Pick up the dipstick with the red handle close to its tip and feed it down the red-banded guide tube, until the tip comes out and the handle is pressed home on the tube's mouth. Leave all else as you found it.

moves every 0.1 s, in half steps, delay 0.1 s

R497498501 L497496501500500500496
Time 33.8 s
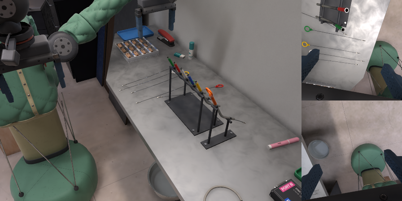C539 R429596373500600500411500455110e322595334 L502600463500600500411500455110e491574585

L497498501500496500500
L497502503499492497488
L496506505498484495500
L497508507496474494491
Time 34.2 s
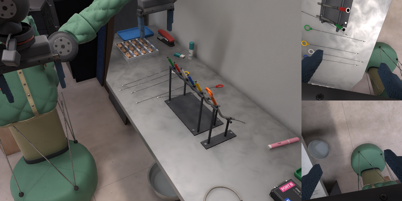C539 R429596373500600500411500455110e322595334 L502601463501600500412501452098e491574586

L497510507496468494500
L497512507497466492490
L497512507497466492500
L499512508497466492491
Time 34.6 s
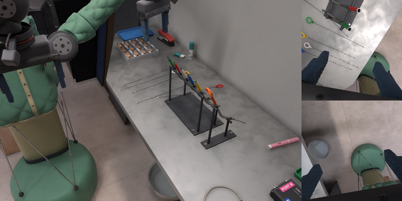C539 R429596373500600500411500455110e322595334 L502604464506600498427503432079e486571589

L499512508497466492500
L499512508495466491490
L499512508495464491500
L496512509497464492491
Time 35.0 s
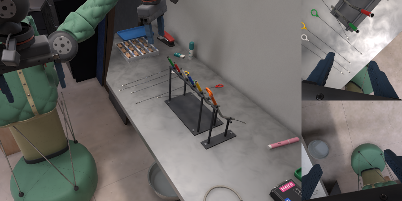C539 R429596373500600500411500455110e322595334 L503607466513599498447505415060e480566592

L496512509497466492500
R496496500 L499514508494466493490
L498514510494466493500
L498512510497464492491
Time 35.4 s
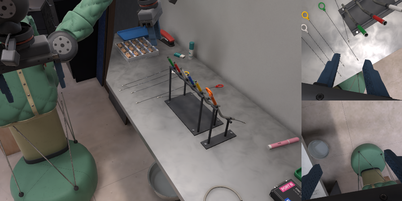C539 R429595373500600500411500455110e322595334 L503611467518598499471504404041e474561593

L498510510497464492500
L497512507497466492492e489478489
L496512509497466492500e498488488
L499512508497468492496e508498491
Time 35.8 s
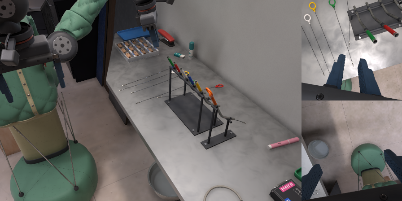C539 R429595373500600500411500455110e322595334 L503614469524597502498503400024e468555593

L499510508496474494500e512502492
L498506506497482497500e508498491
L497500503499490497500
hold
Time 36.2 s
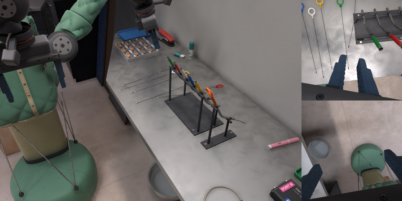C539 R429596373500600500411500455110e322595334 L503617470527596504515500401020e468554593

hold
hold
hold
hold
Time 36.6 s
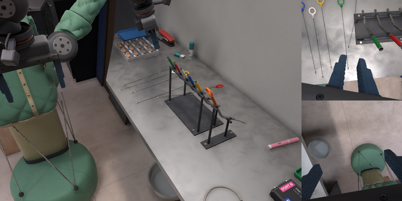C539 R429595373500600500411500455110e322595334 L503617470527596505516500401020e467554592

L497496503
L495494502
L493494501
L495494502
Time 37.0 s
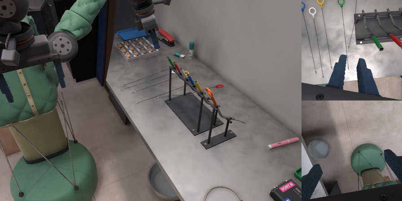C539 R429595373500600500411500455110e322595334 L503616470527596505516500401020e467554593

hold
hold
L497498501
R497502501 L497502501
R497510501e506516501 L497510501e513514490
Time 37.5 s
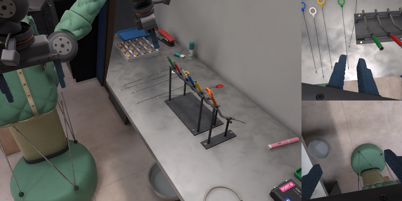C539 R429595373500600500411500455110e322595334 L502616471527596505516500401020e467554593

R497522501e506528501 L497520501e510526491
R497530501e508538501 L497528501e508534491
R497538501e506544501 L497536501e510540491
R495546502e505550498 L496546500e513544490
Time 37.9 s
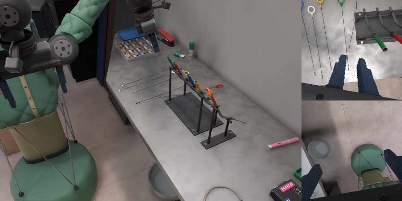C539 R429601373500600500411500455110e322600334 L503621471527596505516500401020e467559593

R495552502e505556498 L496552500e513546490
R497546501e507552499 L497546501e510544491
R497540501e506548501 L497540503e510544491
R497538501e506546501 L497540503e510542491
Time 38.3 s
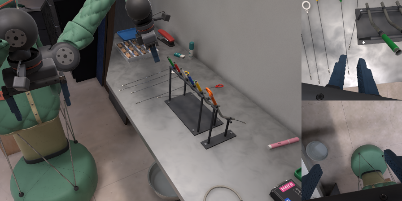C539 R429611373500600500411500455110e322611334 L502632470527596505516500401020e468568593

R497536501e506544501 L497536501e508540491
R497538501e506546501 L497536501e508540491
R496538500e506546501 L497536501e508542491
R496538500e506546501 L497538501e510542491
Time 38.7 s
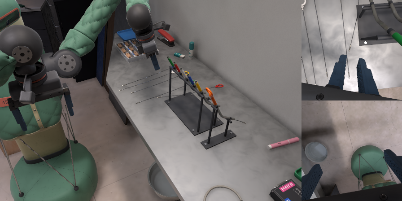C539 R429620373500600500411500455110e322619334 L502641471527596505516500401020e468577593

R497538501e506544501 L497540501e510542491
R497538501e506546501 L497538501e510542491
R497538501e506546501 L497536501e508542491
R497540501e506546501 L496538500e508542491
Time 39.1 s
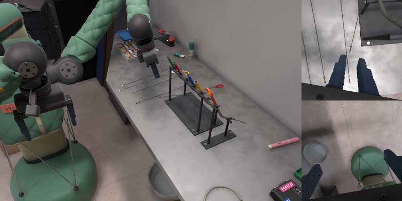C539 R429629373500600500411500455110e322629334 L503650471527596505516500401020e468586593

R497542501e506548501 L497542501e510544491
R497538501e506546501 L497540501e509542493
R497540503e506546501 L497540501e509542493
R497538501e506546501 L497538501e508542492
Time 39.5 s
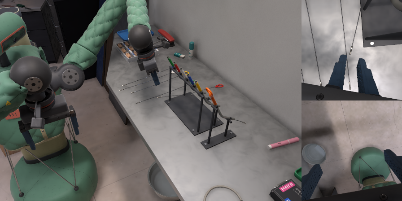C539 R429639373500600500411500455110e322638334 L502660471527596505516500401020e468596593

R497538501e506548501 L497538501e508542492
R497540501e506546501 L497538501e508542492
R497536501e506544501 L497534501e508542492
R497530501e507542503 L497530501e508542492
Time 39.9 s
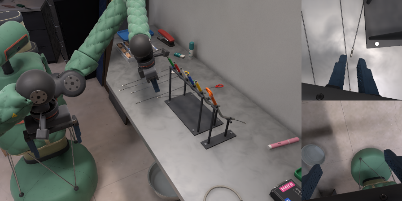C539 R429648373500600500411500455110e322647334 L502669471527596505516500401020e468605593

R497520501e507532503 L497520501e506532492
R497510501 L497508501e508516492
hold
hold
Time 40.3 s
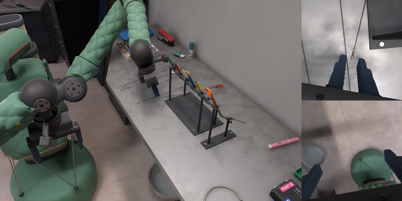C539 R429653373500600500411500455110e323653334 L502674471527596505516500401020e467611593

hold
hold
hold
L500498500
L502500501
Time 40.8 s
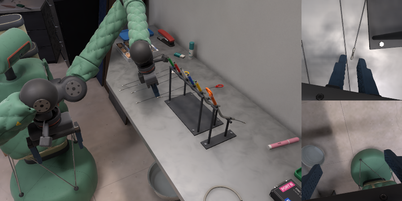C539 R429653373500600500411500455110e323653334 L502674471527596505516500401020e467611593

L506502502500500500496
L506504502
L506504501498500499494
L506502501
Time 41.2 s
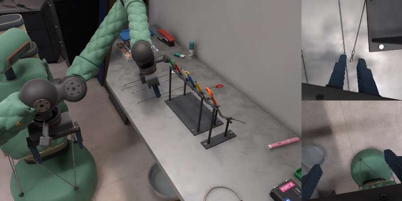C539 R429653373500600500411500455110e323653334 L504675471527596505516500401016e468612593

L508502501
L508502501501502498500
L506502502501502498497
L506504502
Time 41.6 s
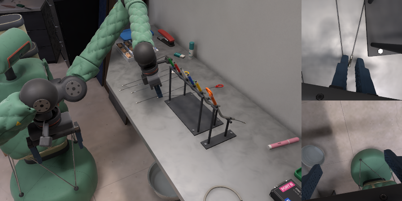C539 R429653373500600500411500455110e323653334 L506676471527596504515500401014e469613593

L504504502
L502506501
L500508500
L500508500
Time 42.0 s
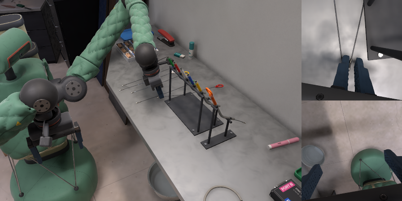C539 R429653373500600500411500455110e323653334 L507677471528596504515500401011e470613593

L499506502500500500503
L497496501
hold
hold
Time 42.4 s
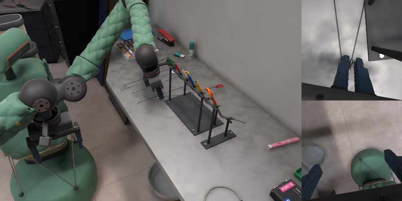C539 R429653373500600500411500455110e323653334 L507678471528596504515500401012e470613592

L497498501500500500496
hold
hold
hold
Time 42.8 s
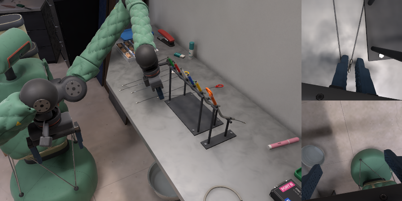C539 R429653373500600500411500455110e323653334 L507678471527596504515500401014e470613592

hold
hold
L500498500498500499490
hold
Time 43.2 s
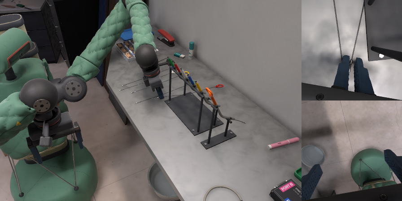C539 R429653373500600500411500455110e323653334 L507678471527596504515500401010e470613592

L497498501
hold
hold
hold
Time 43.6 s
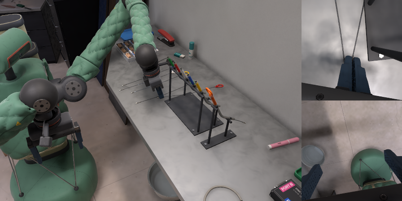C539 R429653373500600500411500455110e323653334 L507678471528596504515500401003e470614593

hold
L499488506500502500500
L501480513500506500500
L501480529500514500500
L502484542500522500500
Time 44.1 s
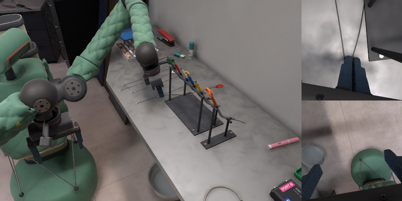C539 R429653373500600500411500455110e323653334 L508676472527596503513500401003e469615594

L507490549501528498500
L513494551501530498500
L518496549501530498500
L521496544500528500500
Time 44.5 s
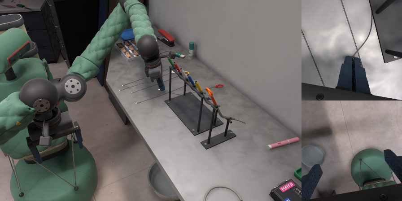C539 R429653373500600500411500455110e323653334 L509675482528596498493499400003e465624606

L516496533500520500500
L510496522501512498500
L502498510501506498500
L499496502
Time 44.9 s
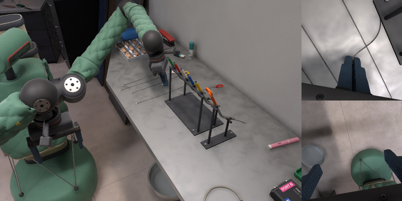C539 R429653373500600500411500455110e323653334 L513675489527596493478499403003e462632613

hold
hold
L497498501500500500500
hold
hold
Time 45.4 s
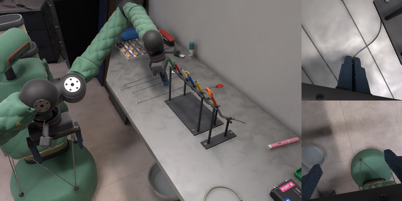C539 R429653373500600500411500455110e323653334 L514675489527596493477500403003e462632613

hold
hold
hold
hold
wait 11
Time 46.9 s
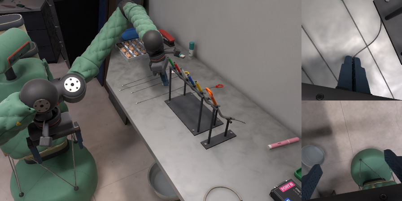C539 R429653373500600500411500455110e323653334 L513675489527596493477500403003e462632613

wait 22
L497496501
L497496503
L496496505
L492496508
L492496509
L491498511
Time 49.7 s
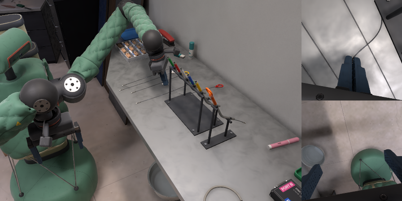C539 R429653373500600500411500455110e323653334 L513675490527596493477500403003e461632614

L491498511
L489496511
L489494511
L491496511
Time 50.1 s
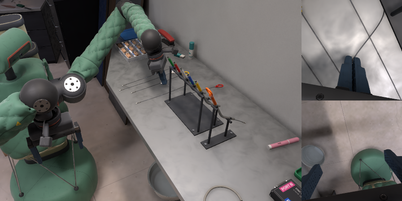C539 R429653373500600500411500455110e323653334 L512675492527596493477499403003e459633616

L491496511
L489496511
L486494512
L486494512
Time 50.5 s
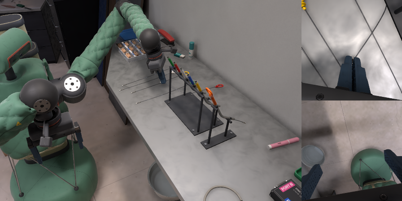C539 R429653373500600500411500455110e322653334 L511675494527596493477499403003e457634618

L489496511
L494498508
hold
hold
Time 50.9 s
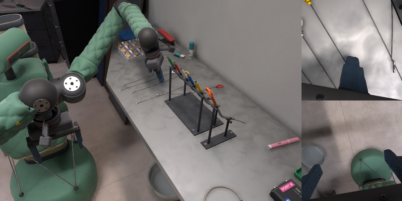C539 R429653373500600500411500455110e323653334 L509675496527596493477500403000e454634619

hold
hold
hold
hold
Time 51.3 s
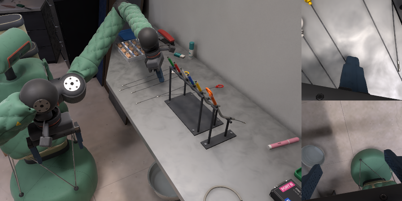C539 R429653373500600500411500455110e323653334 L509675496527596493477500403000e454634619

L499496493500496496510
L502496481499490491500
L505496467500484485500
L508496456498478480500
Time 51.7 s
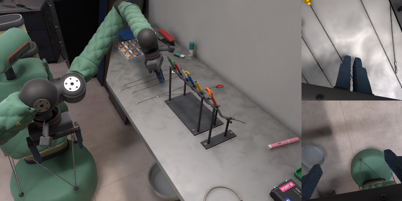C539 R429653373500600500411500455110e323653334 L509675494530595494480500402010e455632617

L509496449497472477500
L509496447499472476500e554462436
L511496448499474476500e575486436
L512500453498476480500e566484437
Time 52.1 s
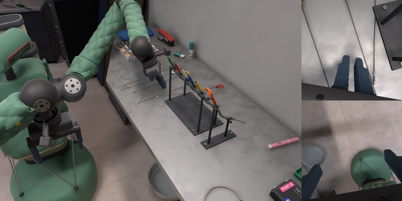C539 R429653373500600500411500455110e323653334 L511674483546589501499502400010e462622607

L508500460498482484500e545474441
L505502467499488491500e533476449
L503504482500494496500
L500508496
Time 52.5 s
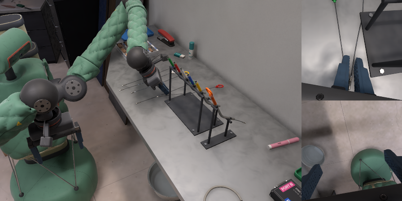C539 R429653373500600500411500455110e323653334 L514675474555583508514500401010e471617595

L496508500499500502500
L494504499499500506500
L487502494498500514500
L480500491497500523500
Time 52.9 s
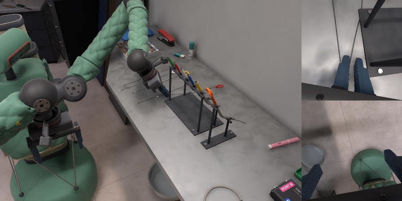C539 R429653373500600500411500455110e323653334 L514677473554584508515500401010e472617594

L475498492495500528500
L475498492494500530500
L481500494496500524500
L489500495498500514500
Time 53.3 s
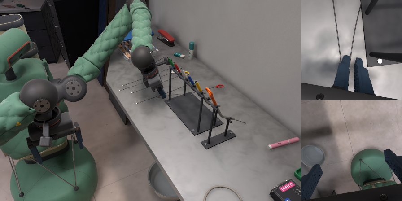C539 R429653373500600500411500455110e323653334 L509678471536593505515500401010e476622594

L493498497
L496496500
hold
L497496501500500500490
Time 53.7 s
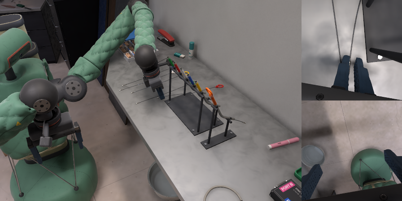C539 R429653373500600500411500455110e323653334 L508678471530595504515500401010e478623594

hold
hold
hold
hold
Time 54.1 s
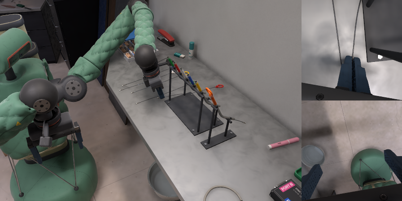C539 R429653373500600500411500455110e323653334 L508678471530595505515500401003e478623594

hold
R497496501
R497492501e506498501 L499498502e509498493
R497484501e506490501 Le511492494
R497474501e506482501 L497500501e514484493
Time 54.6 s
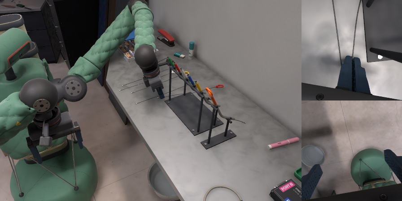C539 R429653373500600500411500455110e323652334 L508678471530595505515500401003e478623594

R497468501e506474501 Le517480492
R497464501e506470501 Le517476492
R497462501e506468501 Le517474492
R497460501e506468501 Le517474492
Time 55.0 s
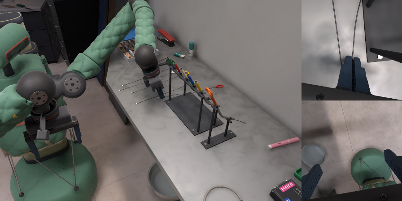C539 R429646373500600500411500455110e323646334 L508678471530595504515500401003e479618594

R497462501e506468501 Le517474492
R497464501e506470501 L497498501e517476492
R497470501e506476501 Le517480492
R497474501e506482501 Le515486491
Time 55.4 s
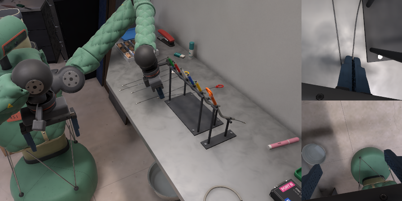C539 R429639373500600500411500455110e323639334 L508678471530595504515500401003e481612593

R497484501e506490501 L499496502
hold
hold
hold
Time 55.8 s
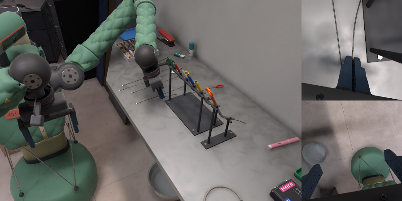C539 R429636373500600500411500455110e323635334 L508678471530595504515500401003e482610593

hold
hold
L498488506500504500500
L497478512500510500500
L498480521500518500500
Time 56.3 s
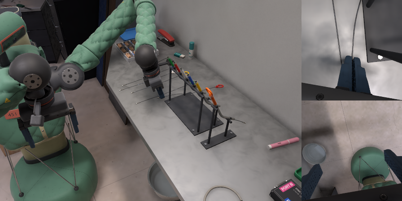C539 R429636373500600500411500455110e323635334 L508678471529595504514500401003e481610594

L497488527500526500500
L498494534500532500500
L500494537500534500500
L501496533500534500500
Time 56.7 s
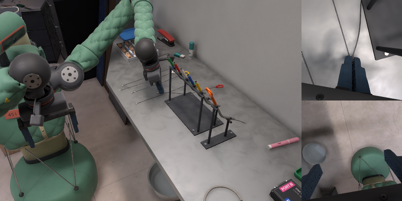C539 R429636373500600500411500455110e323635334 L508675476529596499495500400003e476614602

L504498532500534500500
L504500530500534500500
L505500528500530500500
L502504520501520498500
